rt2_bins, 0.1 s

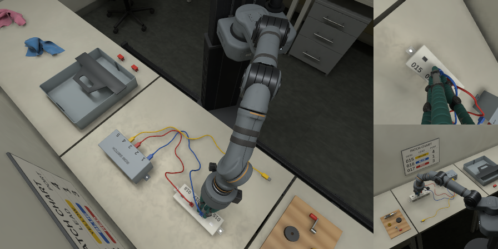R 691 -346 60, 19 -28 -94, 54 -77 34, 18. Base. Camera 778 -408 899, -47 8 -88, 21 98 -2

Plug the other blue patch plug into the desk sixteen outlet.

0 128 129 128 127 129 128 192 128 128 128
